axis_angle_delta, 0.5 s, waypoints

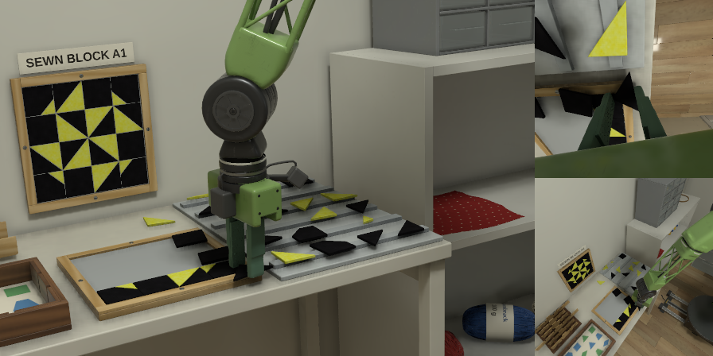R 807 177 16, 5 -3 -100, -91 40 -6, 34. Base. Camera 241 1071 442, 49 -83 -27, -87 -49 -5

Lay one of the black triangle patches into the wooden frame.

position: 0.3 0.2 2.3; rotation: -0.17 -0.01 0.98 2.9; gripper: 2.9
base: 0.0 0.0 0.0
